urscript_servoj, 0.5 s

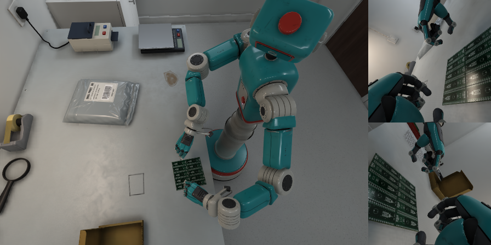R joints 86 -8 -94 81 -145 43 -134, 354 212 38, 25 24 -94, 44 84 33, 12, tips 11 16 72, 11 46 73, 4 29 49, -6 27 44, -14 26 40. L joints 5 56 27 88 100 -75 -64, 345 335 38, 30 -16 -94, -66 68 -33, 11, tips 11 -16 72, 11 -46 73, 4 -29 49, -6 -26 43, -14 -26 39. Torso joints 216. Camera 399 421 687, -9 -47 -88, -99 11 4
servoj([1.4937, -0.1382, -1.6333, 1.4074, -2.5353, 0.7459, -2.3342]) # right
rq_move(209) # right
set_thumb([0.011, 0.016, 0.072]) # right
set_index([0.011, 0.046, 0.073]) # right
set_middle([0.004, 0.029, 0.049]) # right
set_ring([-0.006, 0.027, 0.044]) # right
set_little([-0.014, 0.026, 0.040]) # right
servoj([0.0936, 0.9705, 0.4749, 1.5385, 1.7393, -1.3013, -1.1137]) # left
rq_move(211) # left
set_thumb([0.011, -0.016, 0.072]) # left
set_index([0.011, -0.046, 0.073]) # left
set_middle([0.004, -0.029, 0.049]) # left
set_ring([-0.006, -0.026, 0.043]) # left
set_little([-0.014, -0.026, 0.039]) # left
set_torso([0.216])

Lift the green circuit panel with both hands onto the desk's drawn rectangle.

servoj([1.4115, -0.1704, -1.6457, 1.3324, -2.6047, 0.7069, -2.3449]) # right
set_middle([0.005, 0.029, 0.049]) # right
servoj([0.0687, 0.9113, 0.4479, 1.5426, 1.7062, -1.2581, -1.1560]) # left
rq_move(208) # left
set_ring([-0.006, -0.026, 0.044]) # left
